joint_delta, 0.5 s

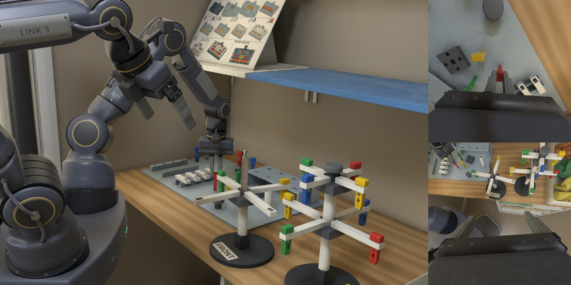R joints -26 -22 2 114 -5 66 -22, 308 -133 405, 38 41 -83, 73 -68 0, 110. L joints 4 35 -44 98 11 43 -142, 399 463 79, 0 1 -100, -99 10 0, 13. Torso joints 584. Base. Camera 405 -973 597, -1 96 -28, 100 1 2

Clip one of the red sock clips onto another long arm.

L244347422608343565613495 B500500500
